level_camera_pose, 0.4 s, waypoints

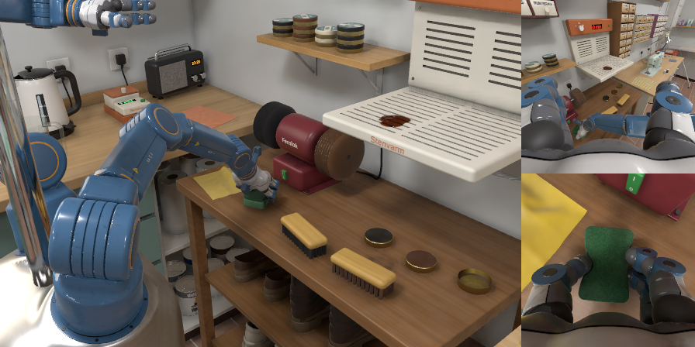R -31 720 1338, 26 79 55, 90 0 -43, 41, tips 0 -33 117, 15 30 118, -15 33 119. L -276 199 1174, 99 7 -15, -15 -3 -99, 115, tips 0 72 116, 15 -71 117, -15 -71 117. Camera 1581, -2 45 89, 100 4 0
R492680584526579555590500457041t500500500i500500500m500500500 L431550543599507485485497401115t500500500i500500500m500500500

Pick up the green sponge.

R492676584526580555590500457007t500518492i500485494m500484494
